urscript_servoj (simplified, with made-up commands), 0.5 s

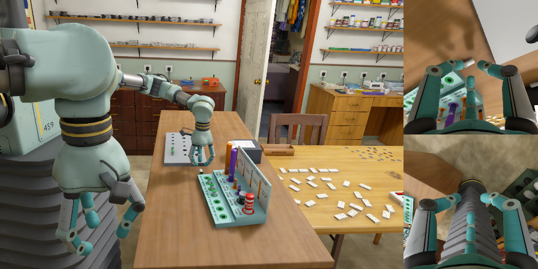R joints 134 62 -123 120 -103 104 1, 391 -321 303, 1 0 -100, -95 -32 -1, 43, tips 0 -29 147, 26 15 147, -25 15 146. L joints 52 67 -65 105 -138 101 111, 426 405 50, 0 0 -100, -29 96 0, 30, tips 0 23 147, 20 -11 146, -20 -12 146. Torso joints 477. Base. Camera 579 -617 592, -14 92 -37, 98 17 4
right: servoj([2.3361, 1.0748, -2.1402, 2.1017, -1.7900, 1.8153, 0.0184])
right: rq_move(178)
right: set_thumb([0.000, -0.029, 0.147])
right: set_index([0.026, 0.015, 0.147])
right: set_middle([-0.025, 0.015, 0.146])
left: servoj([0.9014, 1.1633, -1.1261, 1.8248, -2.4037, 1.7564, 1.9432])
left: rq_move(201)
left: set_thumb([0.000, 0.023, 0.147])
left: set_index([0.020, -0.011, 0.146])
left: set_middle([-0.020, -0.012, 0.146])
set_torso([0.477])
set_base([0.000, 0.000, 0.0000])

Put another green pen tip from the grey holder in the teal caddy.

left: servoj([0.8522, 1.1449, -1.1249, 1.7845, -2.4035, 1.6863, 1.9364])
left: rq_move(215)
left: set_thumb([0.000, 0.019, 0.145])
left: set_index([0.016, -0.009, 0.145])
left: set_middle([-0.016, -0.009, 0.145])
set_base([0.000, 0.000, -0.0001])
